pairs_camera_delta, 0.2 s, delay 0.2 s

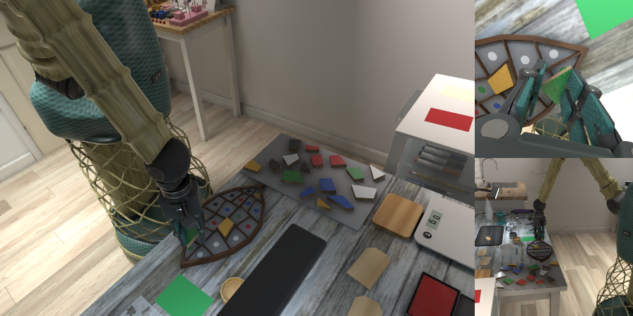R -107 176 737, 10 75 65, -99 14 -1, 31. Camera 668, -10 -75 -65

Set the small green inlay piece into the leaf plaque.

position x=-7 y=+15 z=-4 rotation rx=+0.1 ry=+4.1 rz=+3.7 grip=-7
